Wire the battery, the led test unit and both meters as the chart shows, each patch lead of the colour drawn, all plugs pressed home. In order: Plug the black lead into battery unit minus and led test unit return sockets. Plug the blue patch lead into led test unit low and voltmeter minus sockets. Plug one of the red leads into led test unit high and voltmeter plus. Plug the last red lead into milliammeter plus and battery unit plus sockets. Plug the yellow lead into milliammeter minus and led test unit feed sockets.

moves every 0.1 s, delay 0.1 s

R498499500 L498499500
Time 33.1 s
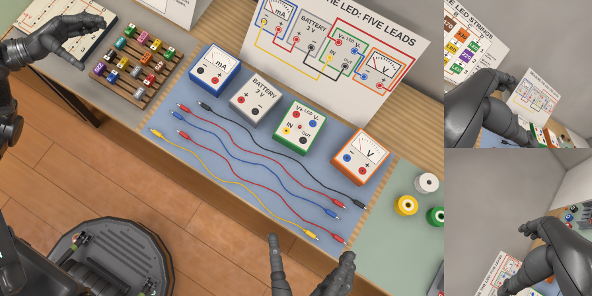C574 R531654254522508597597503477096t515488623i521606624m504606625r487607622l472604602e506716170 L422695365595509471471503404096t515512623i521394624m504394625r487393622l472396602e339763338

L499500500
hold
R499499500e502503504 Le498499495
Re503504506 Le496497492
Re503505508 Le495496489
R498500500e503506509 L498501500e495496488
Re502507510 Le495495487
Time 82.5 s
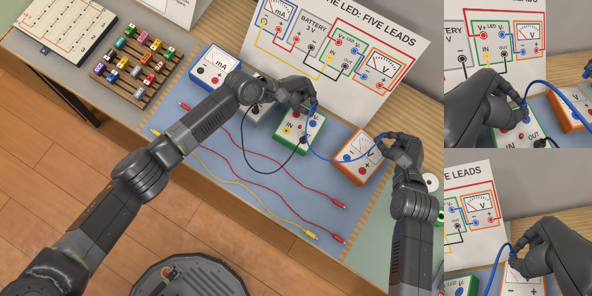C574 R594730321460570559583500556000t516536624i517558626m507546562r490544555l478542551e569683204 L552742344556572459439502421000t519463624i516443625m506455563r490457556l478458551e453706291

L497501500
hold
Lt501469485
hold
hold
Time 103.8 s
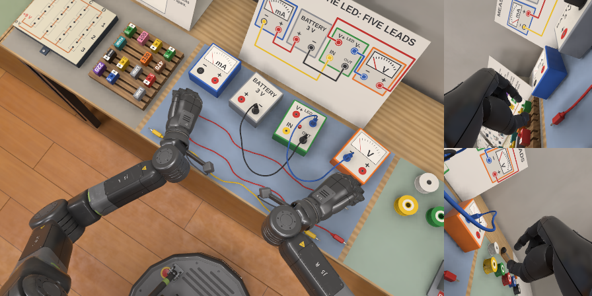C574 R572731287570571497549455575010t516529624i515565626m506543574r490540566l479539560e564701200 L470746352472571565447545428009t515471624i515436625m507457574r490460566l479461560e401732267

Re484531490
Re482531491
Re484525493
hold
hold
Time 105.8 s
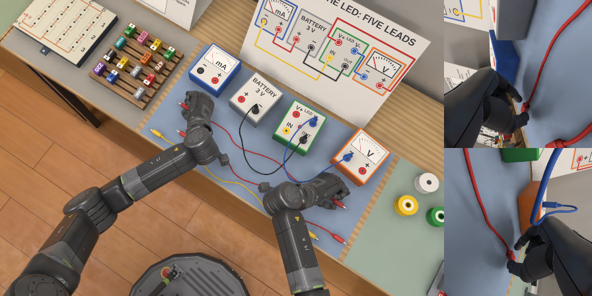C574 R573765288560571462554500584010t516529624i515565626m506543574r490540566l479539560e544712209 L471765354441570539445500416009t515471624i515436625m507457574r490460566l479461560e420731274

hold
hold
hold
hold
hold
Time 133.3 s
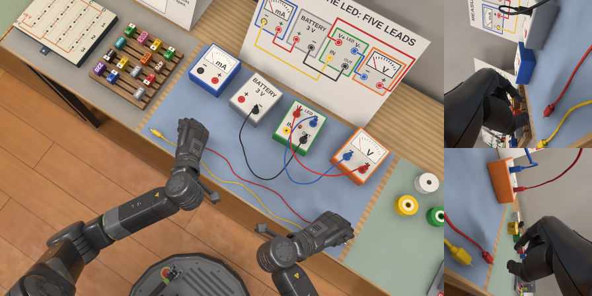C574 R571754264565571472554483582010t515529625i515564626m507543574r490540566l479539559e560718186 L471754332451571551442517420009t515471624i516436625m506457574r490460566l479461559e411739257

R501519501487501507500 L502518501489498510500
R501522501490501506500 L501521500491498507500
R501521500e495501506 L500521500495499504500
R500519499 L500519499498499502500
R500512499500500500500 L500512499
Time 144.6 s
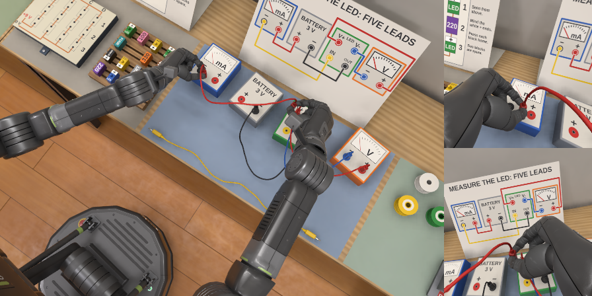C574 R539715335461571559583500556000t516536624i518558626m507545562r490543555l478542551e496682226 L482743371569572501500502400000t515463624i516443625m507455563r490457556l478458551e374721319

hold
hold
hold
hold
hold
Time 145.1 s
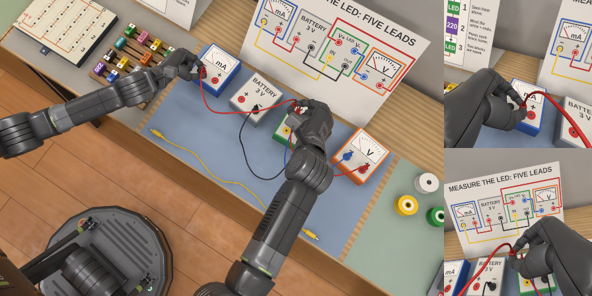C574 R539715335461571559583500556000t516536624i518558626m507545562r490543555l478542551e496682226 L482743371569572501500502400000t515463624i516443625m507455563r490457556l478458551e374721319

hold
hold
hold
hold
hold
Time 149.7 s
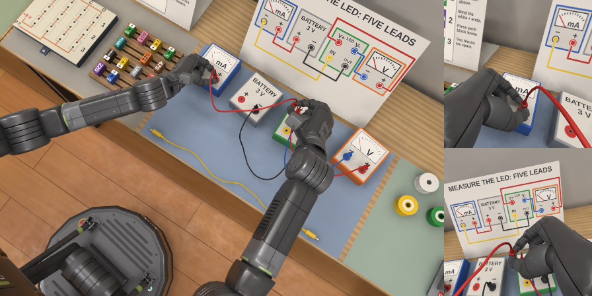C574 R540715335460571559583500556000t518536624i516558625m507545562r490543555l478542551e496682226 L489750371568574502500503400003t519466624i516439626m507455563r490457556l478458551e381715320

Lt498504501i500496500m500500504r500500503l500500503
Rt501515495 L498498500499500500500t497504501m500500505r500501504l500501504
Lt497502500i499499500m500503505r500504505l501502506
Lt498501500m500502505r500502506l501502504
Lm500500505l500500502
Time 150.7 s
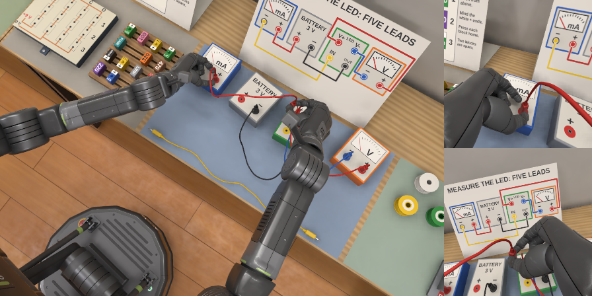C574 R538714336465571561586500550000t518536624i516557625m507545562r490543555l478542551e497681224 L487748371568574502500502400009t515471624i515436625m506457574r490460566l478461560e379716321

R474484511499517500500 L475472503500502500500
R470484513500519500500e500496503 L468469506500505499500
R470487515500521500500t500516494i503484494 L461469513500510499500
R470492516500522499500t499515495i502485495 L457473519499515499500e453495531
R470495516500522499500t500518494i503482493 L455478524498518499500e449488535
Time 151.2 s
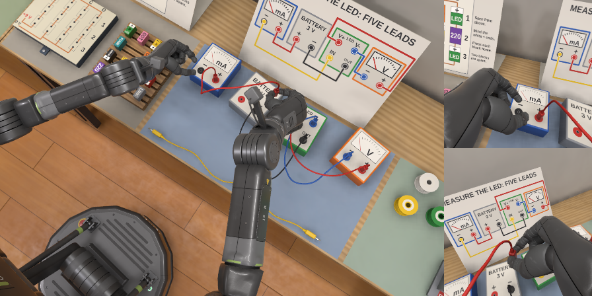C574 R525708342486572568598500521000t516536624i516558626m507545562r490543555l478542551e497679226 L472734375568573494489502401009t515471624i515436625m506457574r490460566l479461560e362718330

R469497516500521499500i503481492 L454480526498520498500
R468498516500521500500 L455482526498520498500
R469499516500521500500t502517493 L458483524498518498500
R472503514500521499500 L468485518499514499500
R477509512500521499500t503515495i501485494 L478489512499510499500
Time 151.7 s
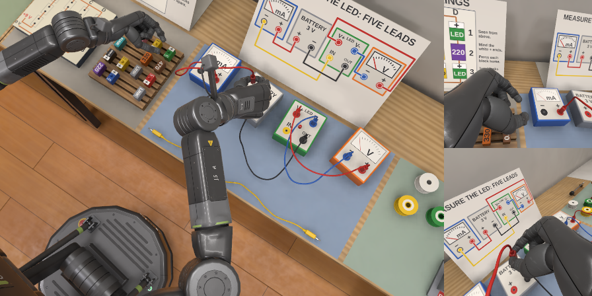C574 R512708350511572569599499486000t515536624i518557626m507545562r490543555l478542551e489682242 L451726386564571472460500408009t515471624i515436625m506457574r490460566l479461560e341710342

R483518508500521500500t503516495i501484494 L489494505
R489525504500521500500t503515495i501485494e473508533
R492530502499520500500 L500498499
R494530501500519499500
R495534500500516500500
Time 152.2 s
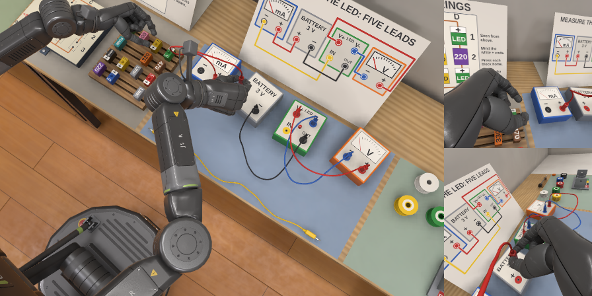C574 R507720353534572561588498453000t515536624i516557625m507545562r490543555l478542551e475686257 L449725387563571469456500410009t515471624i515436625m506457574r490460566l479461560e339708344

R496536499500512500500
R497537497500507500500
R496537494
R496532492500501500500e493513500
R496524492
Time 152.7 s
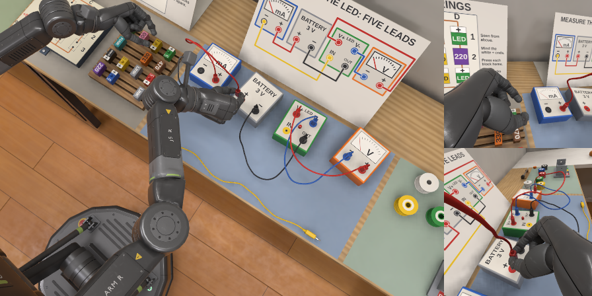C574 R505738352541572556582498443000t515536624i516557625m507545562r490543555l478542551e467694262 L449725387563571469456500410009t515471624i515436625m506457574r490460566l479461560e339708344

R496515493
R497507494
R498502496
hold
hold
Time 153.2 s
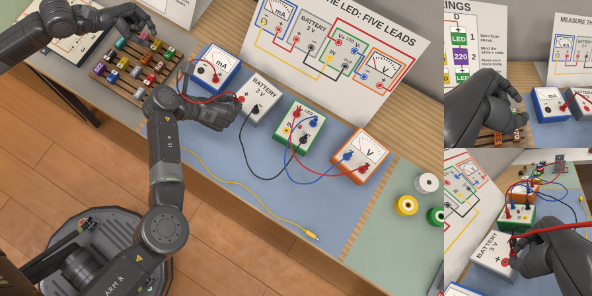C574 R504743350541572556582498443000t515536624i516557625m507545562r490543555l478542551e467696260 L449725387563571469456500410009t515471624i515436625m506457574r490460566l479461560e339708344

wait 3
R501498497 L501499497
hold
L501499497
hold
hold
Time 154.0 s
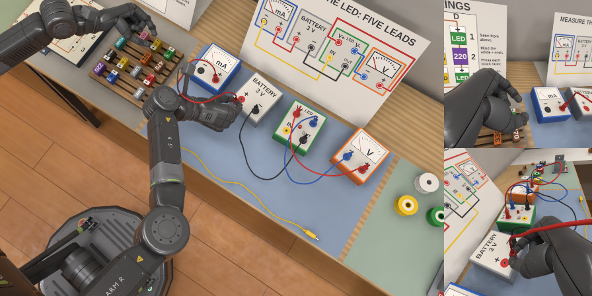C574 R504743349541572556582498443000t515536624i516557625m507545562r490543555l478542551e467696260 L449725387563571469456500410009t515471624i515436625m506457574r490460566l479461560e339708343

R500499499
R502499501
R503499505 Li501500500
R505499509
R506499511 Li499500500
R506500510 Li499500500
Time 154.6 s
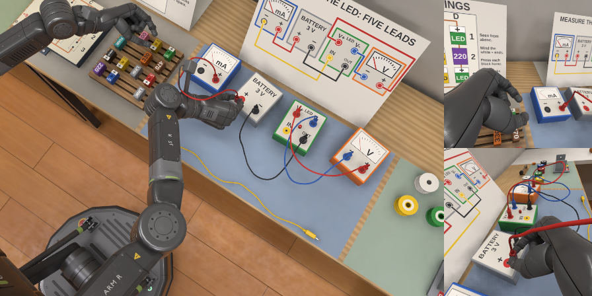C574 R505743352541572556582498443000t515536624i516557625m507545562r490543555l478542551e463695264 L449725387563571469456500410009t515471624i516436625m506457574r490460566l479461560e339708343

R505500508
R503501503500500499500
R502502500
R502504498
R504504497
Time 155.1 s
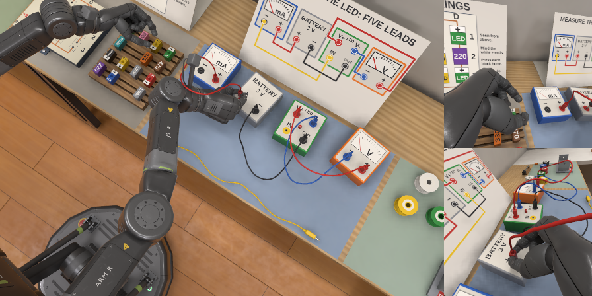C574 R507744355541572556582497443000t515536624i516557625m507545562r490543555l478542551e459694267 L449725387563571469456500410009t515471624i515436626m506457574r490460566l479461560e339708343

R504504497
R504504497
R501504498
R499504498
hold
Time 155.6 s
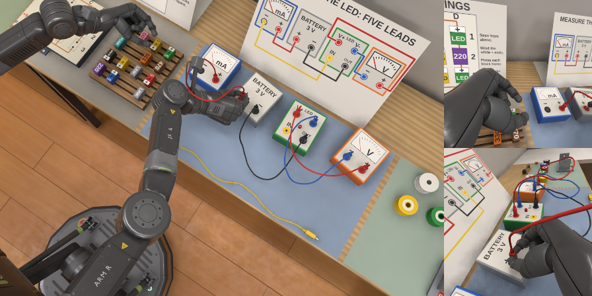C574 R509747355541572556582497443000t516536624i516557625m507545562r490543555l478542551e457695267 L449725387563571469456500410009t515471624i515436626m506457574r490460566l479461560e339708343

hold
Rt501519493i503482493
Rt501522491i504479491
Rt502525489i505476489
R499502499t503529486i506472485
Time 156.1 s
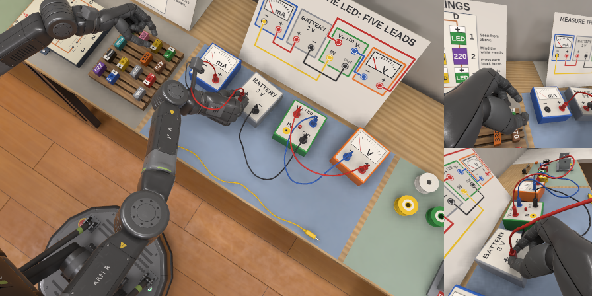C574 R508747355542572556582497443000t516536624i516557625m507545562r490543555l478542551e457695268 L449725387563571469456500410009t515471624i515436626m506457574r490460566l479461560e339708343

R499504498t503531484i507469483
R499506498t503531485
R499508498499500499500
R499509498498500499500
R498511498498500498500
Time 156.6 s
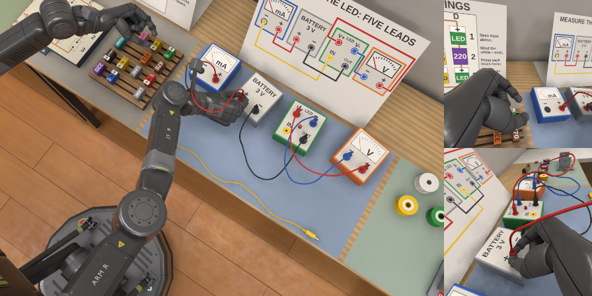C574 R508749355542572556582496443000t517537624i516557625m507545562r490543555l478542551e454695269 L449725387563571469456500410009t515471624i515436626m506457574r490460566l479461560e339708343

R498512498498500498500
R498511498
R499511497499500500500
R499512497499500500500e473498511
R498512496
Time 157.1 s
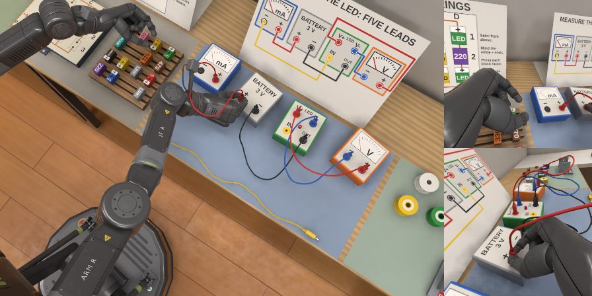C574 R508751355545571554582492443000t518537624i516557625m507545562r490543555l478542551e445694273 L448725386564571469456500410009t515471624i515436626m506457574r490460566l479461560e339708343

R498513495498500501500e494504501
Re510508493
R499512494
hold
hold
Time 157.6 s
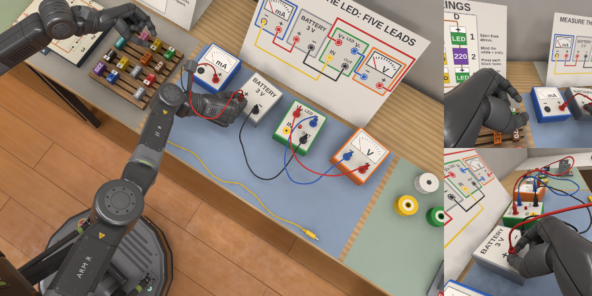C574 R508751355546571554582490444000t521538623i516558625m507545562r490543555l478542551e448696272 L449725386564571469456500410009t515471624i515436626m506457574r490460566l479461560e339708343

hold
R500507497500501503500t499523490i505475488
R502504498501501505500t499508497i501491497
R503500498502501506500t500499500i500501500
R503497498503501505500t500498500
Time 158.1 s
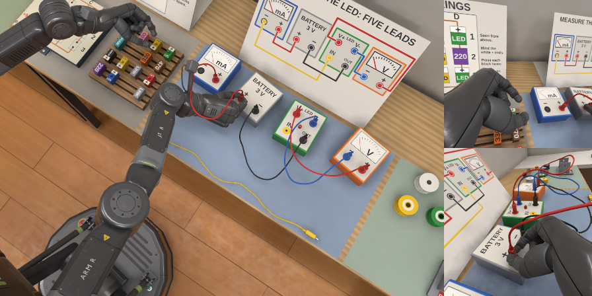C574 R508751355544572554582493443000t521538623i516559626m507545562r490543555l478542551e450695271 L449725387564571469456500410009t515471624i515436626m506457574r490460566l479461560e339708343

R502496498502500503500t500498500i500501500
Rt500499500i500502500
R500496497t499496500i499504500m500500502r500499501l500499501
Rt496495501m500497504r500497503
R500498498m500500505r500498506l501498505
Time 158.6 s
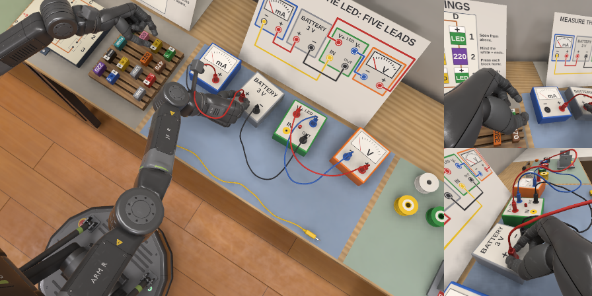C574 R508751355541572556582497443006t520533624i515563626m507544563r490543556l478541551e455696268 L449725387563571469456500410009t515471624i515436626m506457574r490460566l479461560e339708343

Rt496498501m500498506r500499504l500499504
Rm499500507r499501505
Rr500499505l501499503
R499497498t499500500m500501504 L500499497501500500500
R498495496r500500502l501499503 L500500496503500499500
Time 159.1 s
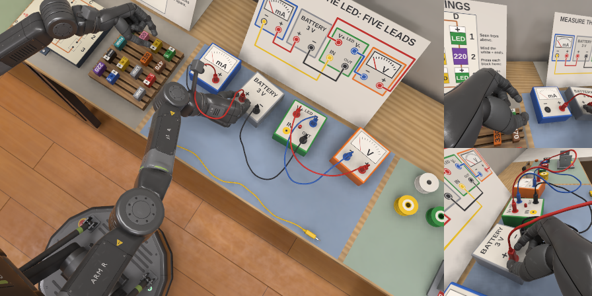C574 R508751355541572556582497443009t516530625i515565626m506543572r490540564l479539557e454696269 L449725387563571469456500410009t515471624i515436626m506457574r490460566l479461560e339708343

R496490492r500500501 L499502494506498498500
R492484487e526500484 L499504491510496496500
R489473483499500500500l500501501e532496480 L498505488514495495500
R487463480498499499500e533492479 L498506485517495495500
R487460476495497498500e532491478 L499507484519494497500
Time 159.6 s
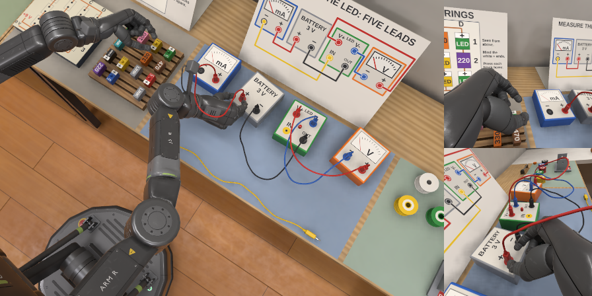C574 R505743351541572555582496443009t515530625i515565626m507543574r490540566l479539559e467695260 L448727384568571483461516409009t515471624i515436626m506457574r490460566l479461560e334715338

R488464471491495496500e530490477 L500506485519494498500
R488473462488493495500e530491474 L500507485520494500500
R488486454486492494500 L499507485520494501500
R489498452485491494500 L500507484520493503500
R492508456486491494500 L500507485519493505500
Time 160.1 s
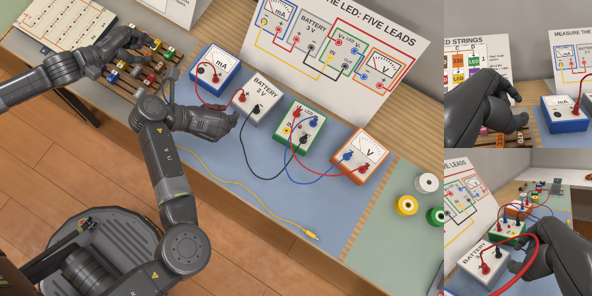C574 R499730333542578547587481454009t515530625i515565626m507543574r490540566l479539560e482692247 L448731378569571513469545416009t515471624i515436626m506457574r490460566l479461560e335728325

R498513464487491493500 L500507486518493506500
R506515470487491492500 L500507486518494508500e508514478
R512512475487492490500 L500507486517494509500e508511481
R516508477487492489500 L500507486516494511500
R518506477487491489500e513490482 L501507486515494512500
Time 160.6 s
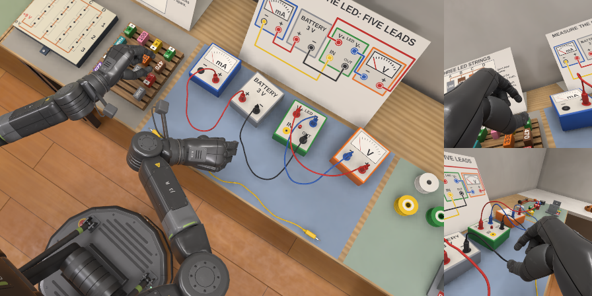C574 R501736317547581536588460473009t515530625i515565626m507543574r490540566l479539560e488692236 L448735373557571541471564429009t515471624i515436626m506457574r490460566l479461560e339735314

R519505476487491489500e513489481 L501507486514493514500
R519504476487491489500e512489481 L501507487513493515500
R518504477486491490500 L501507487512494516500
R518504477485492491500 L501507487510494517500e514499497
R519504477484492491500 L501506487508494517500e515495504
